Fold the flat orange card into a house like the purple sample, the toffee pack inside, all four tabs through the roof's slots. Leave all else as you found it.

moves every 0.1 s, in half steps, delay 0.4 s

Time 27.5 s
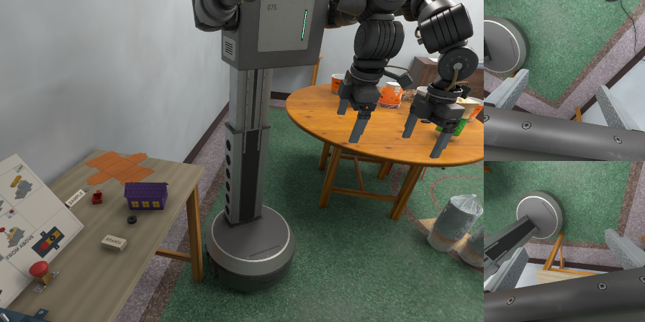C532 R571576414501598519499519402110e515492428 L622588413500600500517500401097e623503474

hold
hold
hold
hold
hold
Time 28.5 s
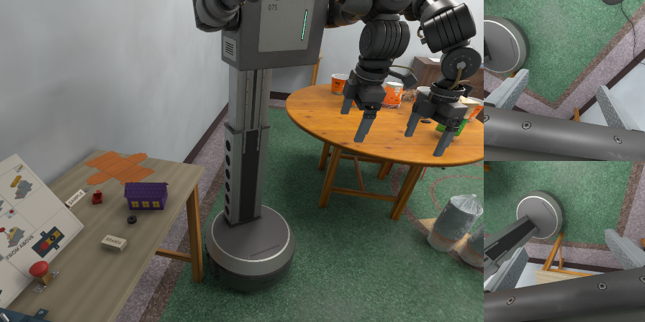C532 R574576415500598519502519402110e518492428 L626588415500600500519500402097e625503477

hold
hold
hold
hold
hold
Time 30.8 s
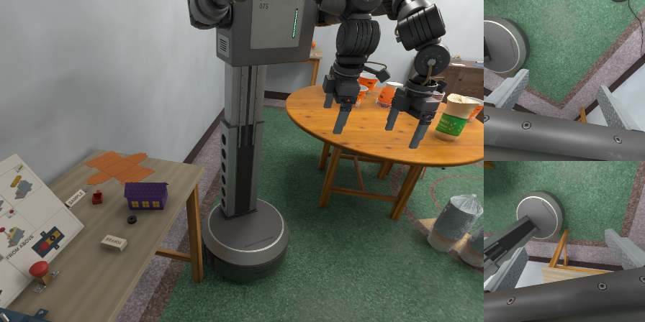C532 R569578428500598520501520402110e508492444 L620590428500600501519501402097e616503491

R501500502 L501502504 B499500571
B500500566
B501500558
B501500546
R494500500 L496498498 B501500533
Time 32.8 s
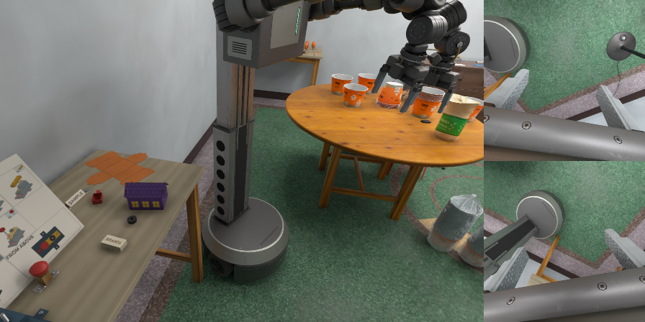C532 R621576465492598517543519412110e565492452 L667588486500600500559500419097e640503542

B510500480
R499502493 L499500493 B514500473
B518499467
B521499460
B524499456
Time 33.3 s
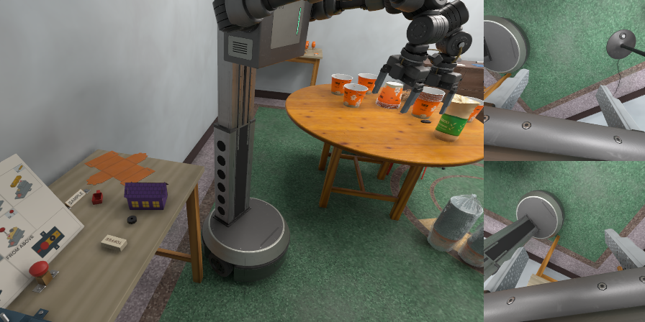C532 R620576462493598517541519411110e564492450 L667588483500600500557500418097e641503539

L497500500 B527499450
B531498443
R497500497 B533498438
B536498434
L498502494 B537498432
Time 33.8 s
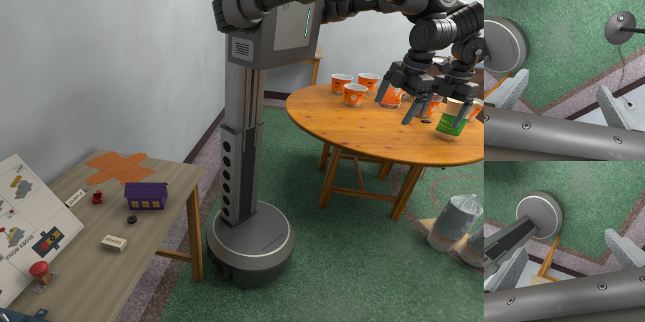C532 R612576441495598518528519406110e555492439 L661588454500600500545500411097e643503517

B539497427
B541497423
B543497421
B544497419
R497502497 L497500497 B544496417
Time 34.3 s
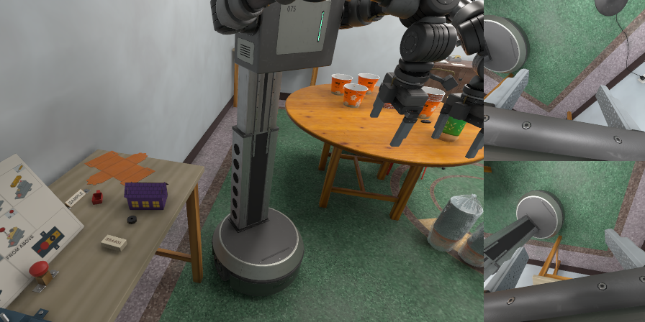C532 R591576408500598519505519402110e537492421 L643588409500600500522500402097e640503476

B545496415
B546496417
B546496417
B545496417
B545496418
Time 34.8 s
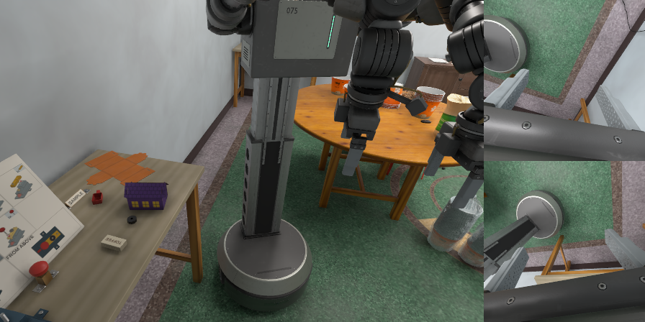C532 R551576374506598518471519406110e501492403 L600588358500600500488500401097e617503417

B544496420
B542496422
B540496426
B539497429
B537497435
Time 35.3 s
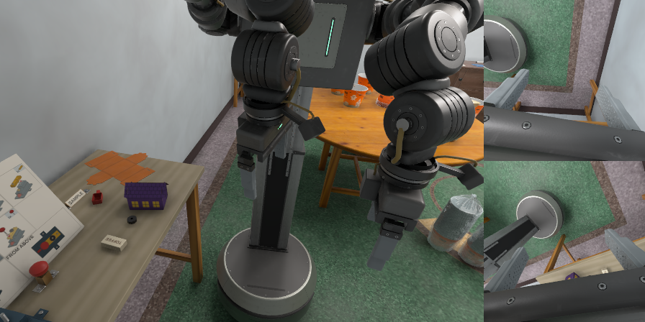C532 R510576357511598516446519418110e474492399 L553588328500600500461500408097e590503383

B535497437
B532497441
L501498502 B528498448
B526498454
L504496502 B523498459
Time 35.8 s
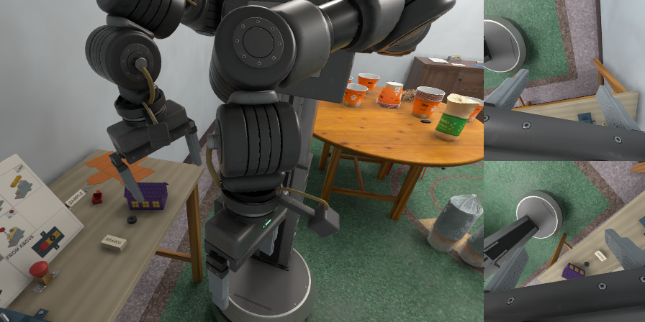C532 R467576352515598512426519436110e443492403 L500588312500600500437500422097e550503355

B520498464
R504498499 B516499472
B513499478
R506498500 L506500500 B509499484
R506500500 L507500499 B505499490
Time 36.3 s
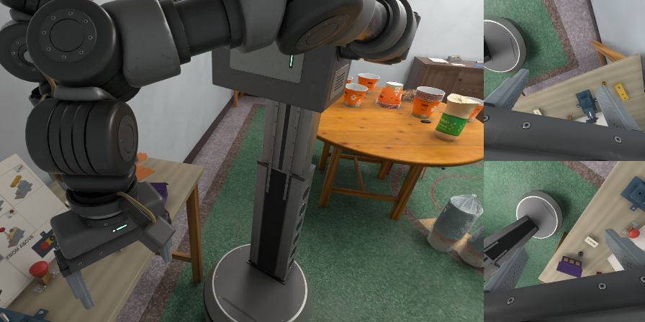C532 R436576356517598509414519452110e420492412 L460588311500600500423500437097e514503341

B502499494
L504498502 B500499492
B499499485
B500499475
R494498505 L494498505 B500499467
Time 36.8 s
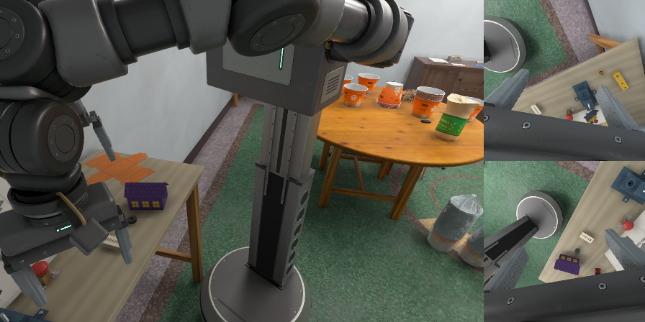C532 R428576357518598508412519456110e416492414 L451588310500600500420500440097e506503338

B500499461
B500499453
B500499447
B499499442
L501500502 B499499436
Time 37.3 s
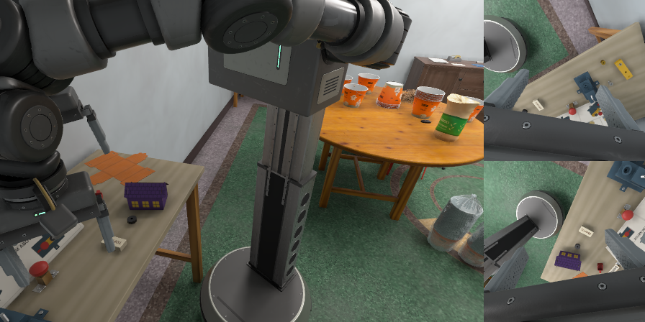C532 R421576366518598507409519463110e413492421 L440588317500600500415500447097e498503340

R500500503 L500500503 B500499429
B500499424
L495500504 B499499422
B499499419
B499499418
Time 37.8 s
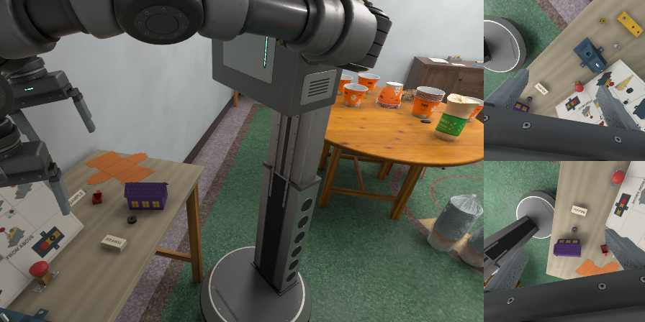C532 R404576391519598503403519484110e408492446 L411588340500600500406500466097e475503350

B499499418
B499498418
B499498418
B498498421
B498498423
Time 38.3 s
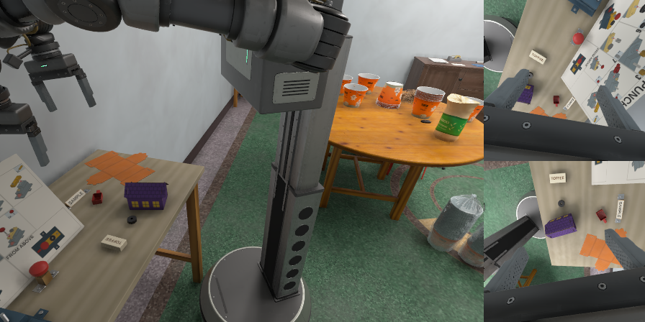C532 R389576433519598497403519513110e409492483 L381588382500600500400500496097e445503371

R503498500 B499498426
B499498430
B498498439
B498498445
L500498494 B498498449
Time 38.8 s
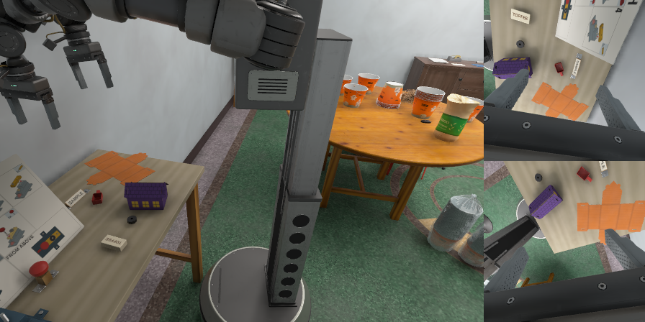C532 R387576476517598491411519541110e421492518 L364588430500600500403500526097e423503401

B499498456
R500500497 B499498464
R500500497 L502500499 B499498473
B499498482
B499497490
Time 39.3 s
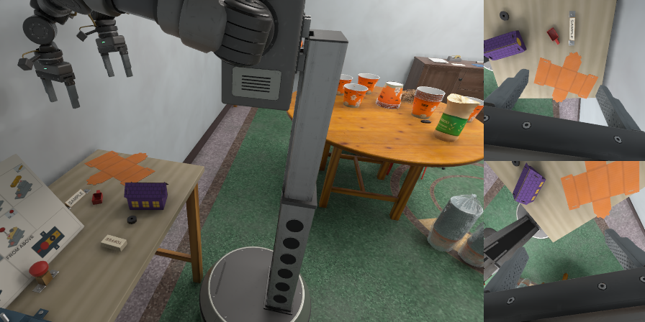C532 R395576507515598488422519560110e438492542 L362588466500600500411500546097e412503427

R499500493 L499500493
hold
hold
hold
hold
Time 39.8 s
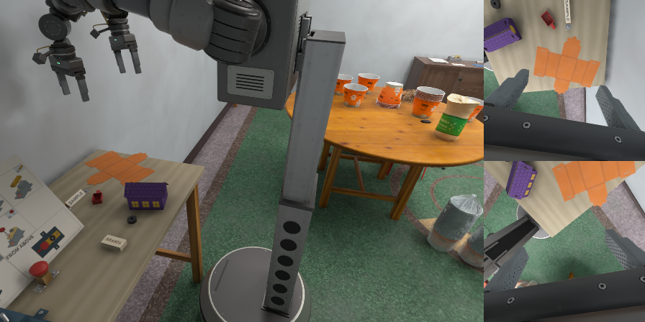C532 R399576517514598487427519565110e446492550 L364588479500600500415500552097e410503438

B501500499
B505500492
B511500482
B513500481
B509500492
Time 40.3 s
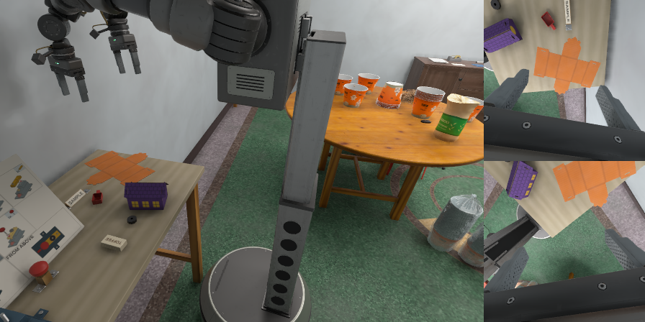C532 R399576516514598487427519565110e446492549 L364588478500600500415500552097e410503437

hold
hold
hold
hold
hold
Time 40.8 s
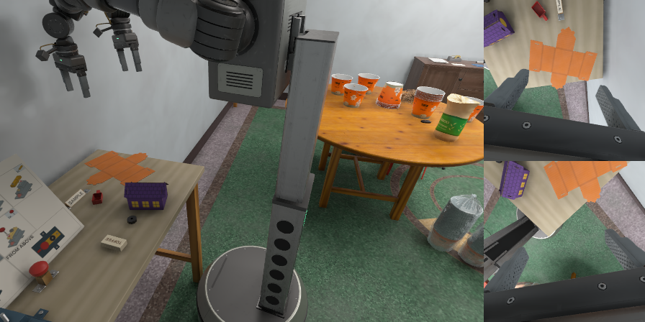C532 R397577525513598486430520569110e447492555 L360589489500600499418501557097e405503445

hold
hold
hold
hold
hold
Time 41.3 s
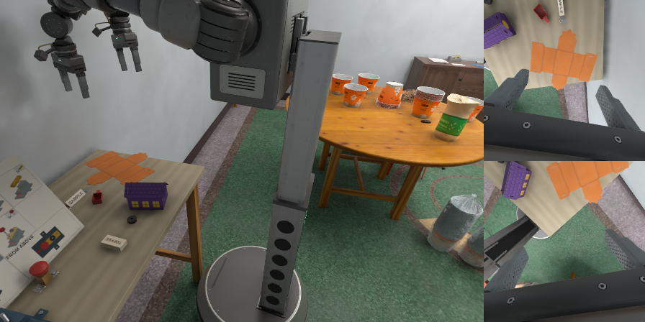C532 R398576523513598486430519569110e446492554 L361588487500600500417500556097e405503444

hold
R500504503 L500504503
R498514504e500512500 L498514504e500512500
R498524501e500522500 L498522501e500522500
R500530500e500532500 L502530499e501532502
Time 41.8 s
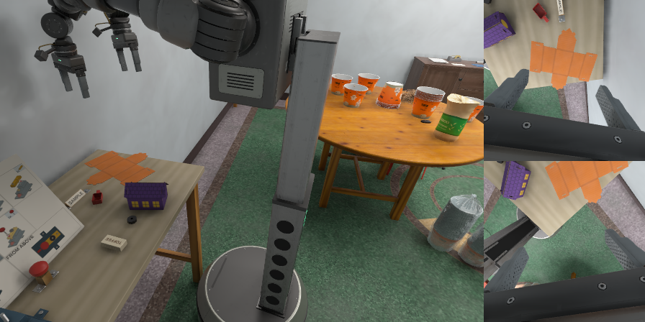C532 R398576523513598486430519569110e446492555 L361588487500600500417500556097e405503445

R502536499e500538500 L502536499e500538500
R502546499e498546501 L502548499e500546500
R500552500e498550501 L500552500e498550501
R498552501e498548501 L498552501e500548500
R500546500e500544500 L498546501e500544500
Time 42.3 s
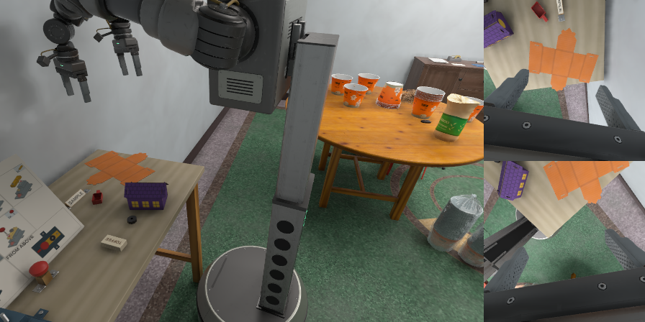C532 R397582524513598486430519569110e446498555 L361594488500600500417500556097e405509445

R502542499e500542500 L502542499e500542500
R502542499e500544500 L502540499e500544500
R500544500e500544500 L502544499e500544500
R501542502e500542500 L500542500e500544500
R501540502e500542500 L500542500e500542500
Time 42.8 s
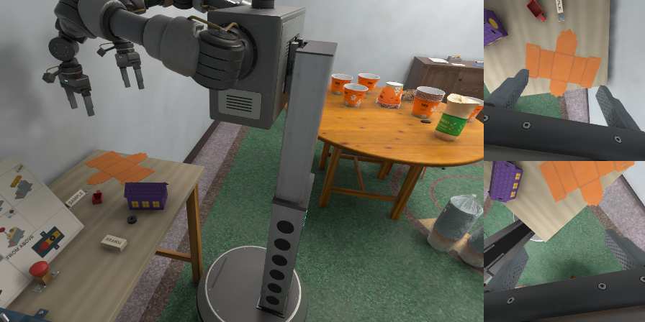C532 R397594524513598486430519569110e446508555 L360606488500600500417500556097e404519445

R500542500e500544500 L500542500e500544500
R500542500e500544500 L500542500e500542500
R500542500e500542500 L502542499e500542500
R500540500e500542500 L502540499e500542500
R500542500e500544500 L500544500e500544500
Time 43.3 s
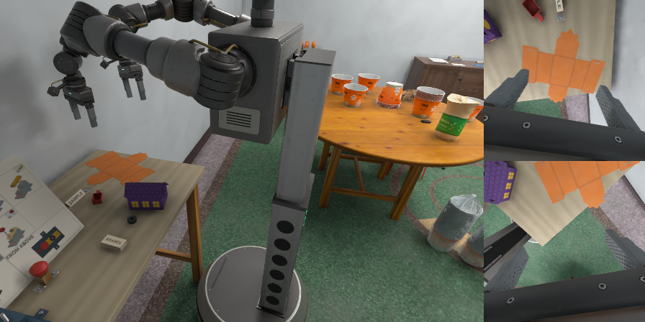C532 R398605524513598486430519569110e446519555 L361617488500600500417500556097e404530445

R500544500e500544500 L500544500e500544500
R500546500e500544500 L500544500e500544500
R502542499e500540500 L500540500e500542500
R502538499e500540500 L500538500e501540502
R500538500e500540500 L501540502e500540500
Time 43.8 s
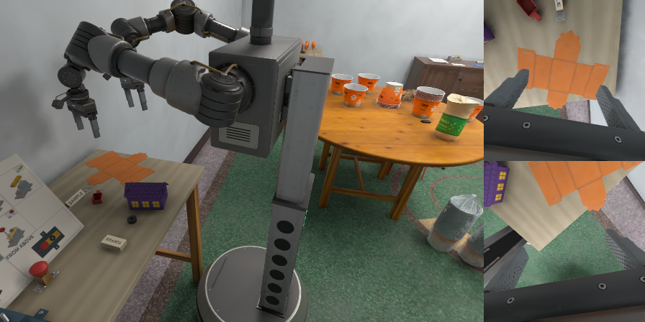C532 R397616524513598486430519569110e446530555 L361628488500600500417500556097e404540445

R500538500e500540500 L501540502e500540500
R500540500e500540500 L500540500e500540500
R500540500e500540500 L499538498e500540500
R500540500e500540500 L500538500e500538500
R502538499e500540500 L502540499e500538500
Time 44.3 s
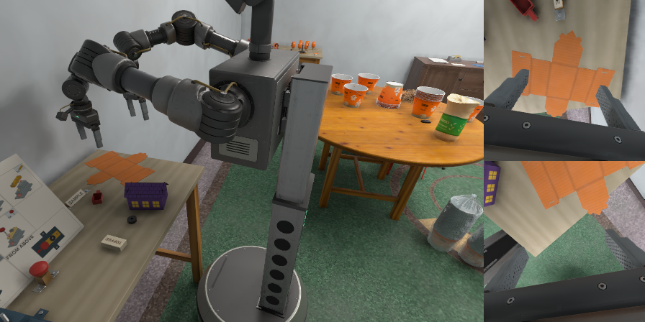C532 R397626524513598486430519569110e446540555 L361638488500600500418500557097e404551445

R502538499e500540500 L502540499e500540500
R500540500e500538500 L500538500e500540500
R500538500e500538500 L500536500e500538500
R500530500e502534499 L500530500e502534499
R500520500e503524497 L500520500e502524499
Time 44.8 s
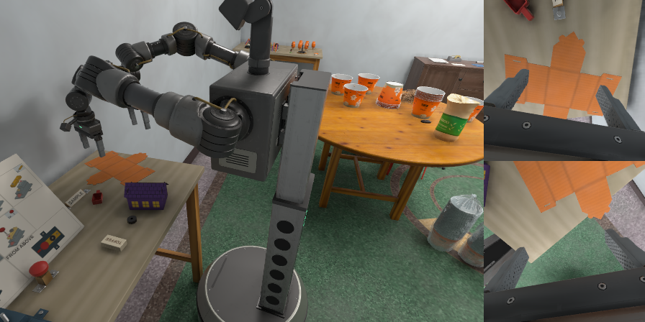C532 R398636524513598486430519569110e446551555 L361648488500600500418500557097e404561445

Re502514499 L501510502
L503502500
hold
hold
hold
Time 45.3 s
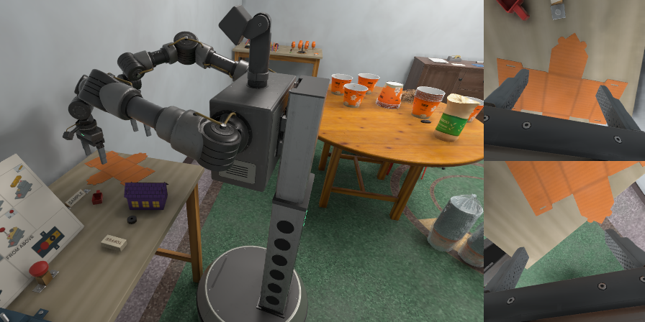C532 R397644524513598486430519569110e446559555 L360655488500600500417500556097e405570445

R495508504 L496518498
R488514508500498500500 L492536497500498500500
R478526511 L487558498500496500500
R468532515500496500500 L485568498500496500500e496560514
R465536518 L487570498e498564515
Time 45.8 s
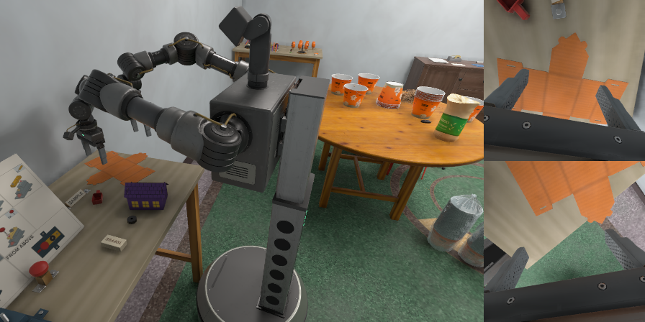C532 R397644524513598486430519569110e446560555 L361656488500600500417500556097e405570444

R466536516502496499500 L492562497500498500500
R475528514 L496550498
R481520509 L499538498
L502522499
hold
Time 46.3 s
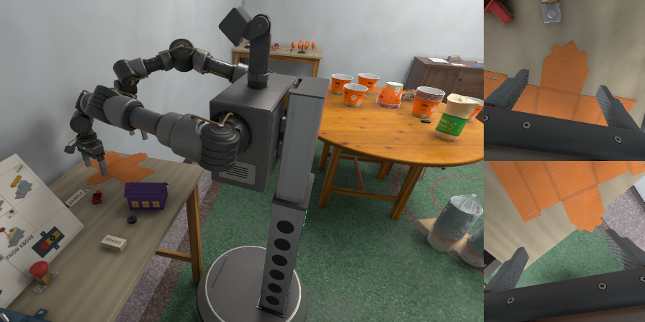C532 R391651527514598486429520567110e443565549 L358671487501600500416501555097e404582447

R501500502
hold
hold
L498502501
L500508503501500502500
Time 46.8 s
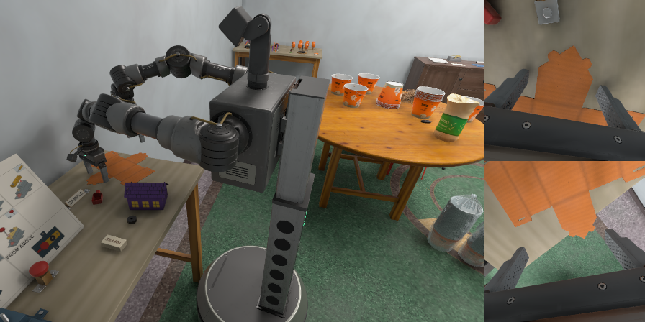C532 R387654529514598487428519566110e441571543 L358677487500600500416501554097e405588449

L501512502
L501512502
L500510500
L500500500
hold
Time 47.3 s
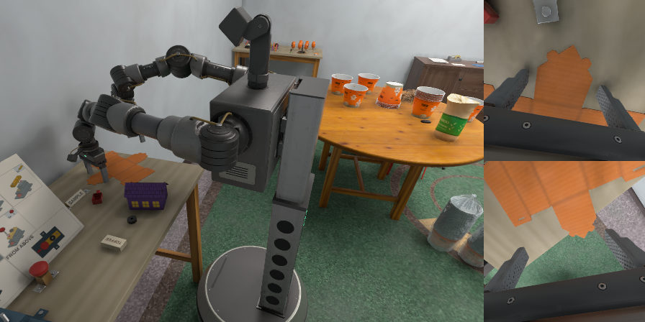C532 R388654529514598487428519567110e441570543 L358678487500600500416500554097e405589449

hold
hold
hold
hold
L500500500500500500477
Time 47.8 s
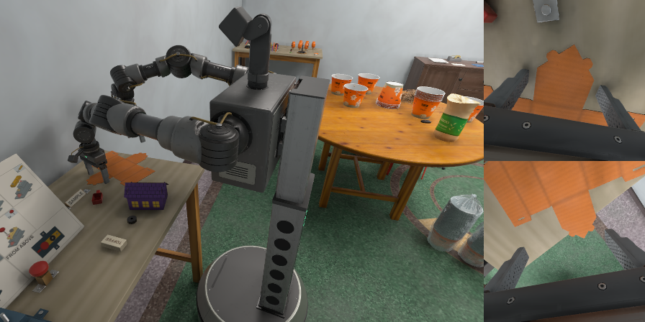C532 R387654529514598487428519567110e441570543 L358679487500600500416500554097e405590449

hold
hold
hold
hold
L500494500
L500486500
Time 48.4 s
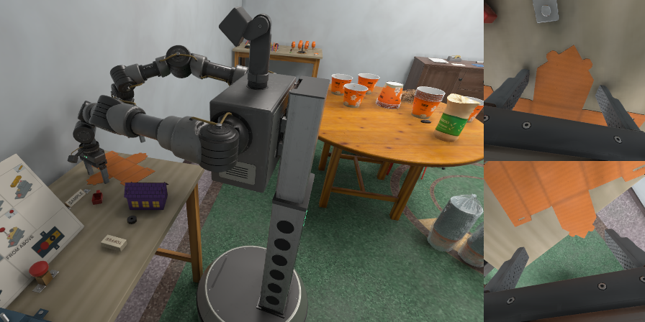C532 R388654529514598487428519567110e441570543 L358679487500600500416500554081e405590449

L500474500
L500462500
L501452502
L501448502
L501456502
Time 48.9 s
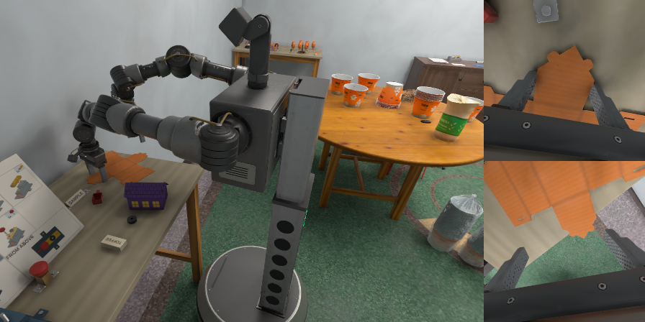C532 R387654529514598487428519567110e441570543 L357677487500600500416500554077e404588448

L502466499
L502482499
hold
hold
L523502499500502500500
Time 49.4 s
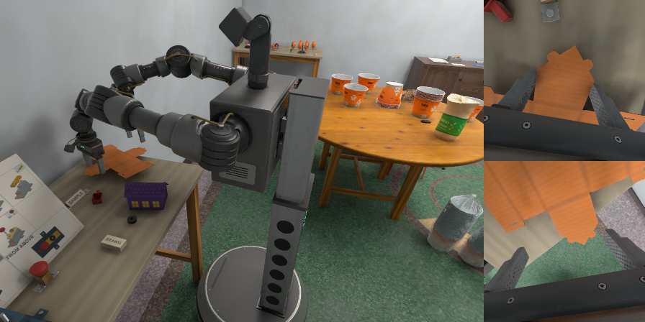C532 R388654529514598487428519567110e441570543 L358666487500600500416499554076e404580447

L548502497500506500500
L568500496500508500500
L580498497500508500500
L585498497500506500500
L585498497500506500500e491482465
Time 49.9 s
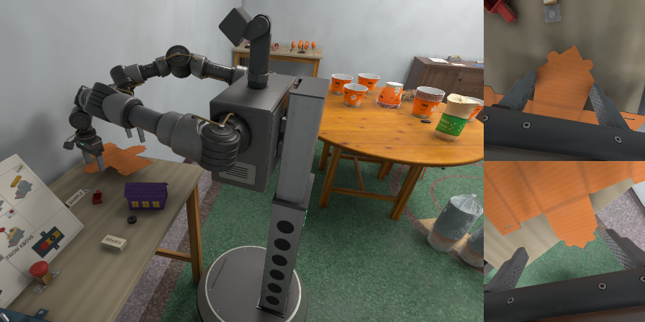C532 R387654529514598487428519567110e441570543 L359665487500600500416500554076e404579445

L577500496500508500500
L562500498502510499500
L533502501
L511502501
L501500502499500498500
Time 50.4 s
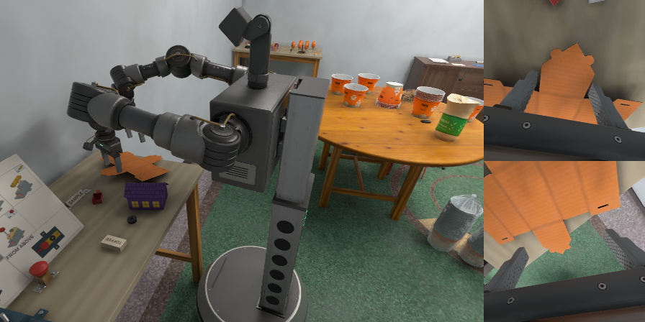C532 R388654529514598487428519567110e441570543 L378665486499600500420499559074e399574433

hold
hold
L479506497500496500512
L456516496500492500524
L444532496500490500500
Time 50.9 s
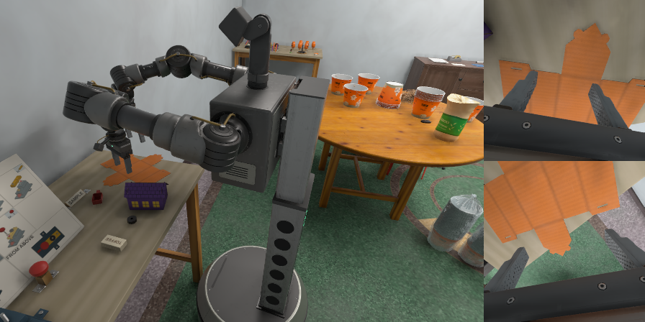C532 R387654529514598487428519567110e441570543 L386665486499600501422499563074e399573430

L446542497500490500500
L466546498500492500500
L487544498
L500528500
hold
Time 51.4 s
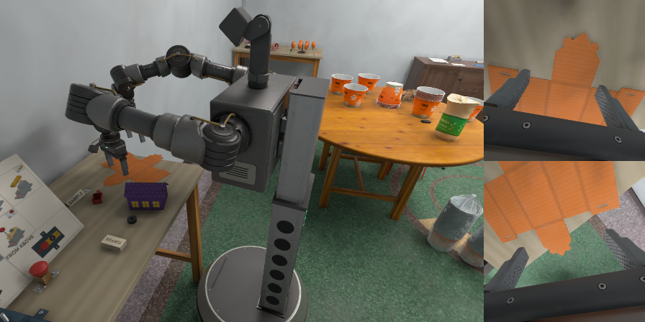C532 R387654529514598487428519567110e441570543 L378669486500600500419500559098e399578433

L500500500
L500500500
hold
L500502500
L500506500
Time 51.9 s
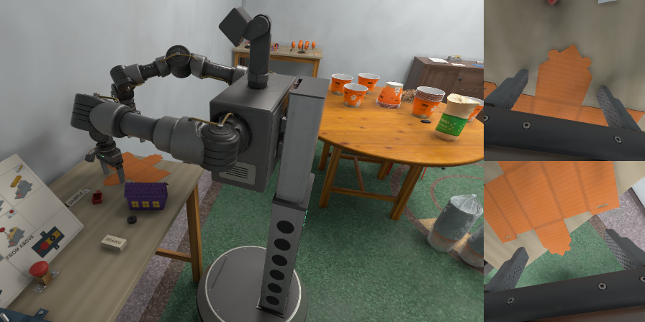C532 R388654529514598487428519567110e441570543 L375677486500600500417500556098e399582434

L500510500
L502512499
L500512497
L499512498
L500510500
L500500500
hold
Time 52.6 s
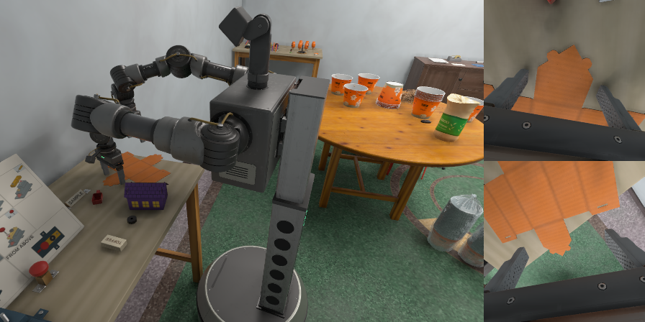C532 R388654529514598487428519567110e441570543 L375678486500600500417500557098e399583434

hold
hold
hold
hold
L500500500500502500476
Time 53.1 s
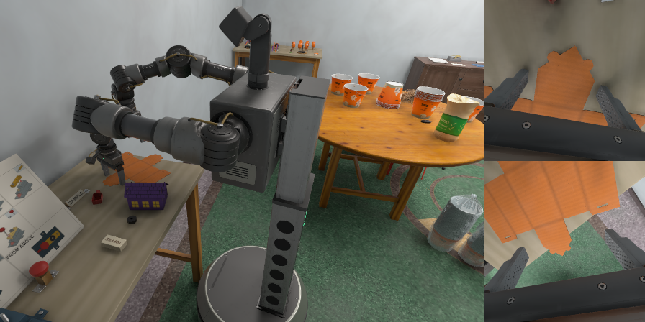C532 R387654529514598487428519567110e441571543 L375679485500600500418500557098e399584435

hold
hold
hold
hold
hold
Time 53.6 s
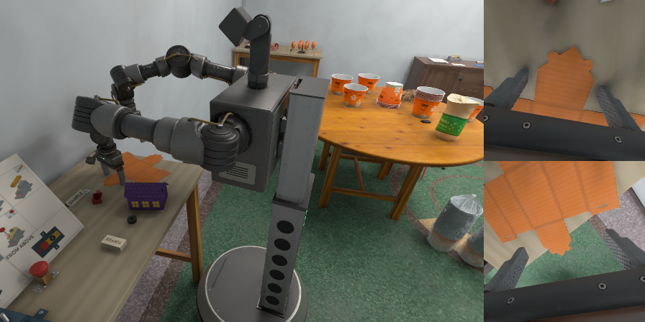C532 R388654529514598487428519567110e441570543 L375679485500600500418500557096e399584435

L500496500
L500490500
L500478500
L500464500
L500454500
L500448500
L500454500
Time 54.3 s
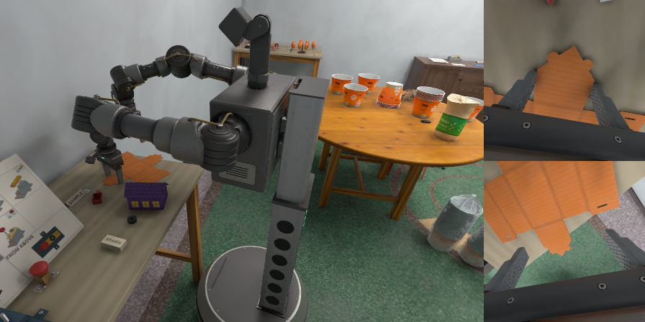C532 R387654529514598487428519567110e441570543 L375678485500600500418500557077e399583434

L500464500
L500478500
L500490500
hold
hold
